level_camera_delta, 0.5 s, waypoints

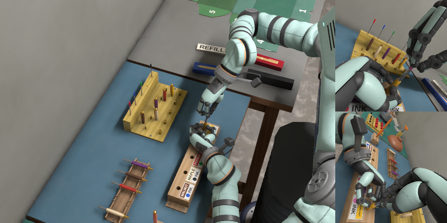R 115 1019 801, -6 100 -2, -78 -6 -62, 1, tips 13 32 105, 18 45 105, 4 46 106. L 111 1085 806, 31 22 92, 95 -9 -30, 0, tips 14 -30 90, 15 -48 92, 6 -37 54. Base. Camera 1999, 0 78 62, 100 0 0

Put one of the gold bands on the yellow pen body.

R496527498502500495499t500505498i500497499m500496498 L500499499t500499500i501506497m500500501 B500500500
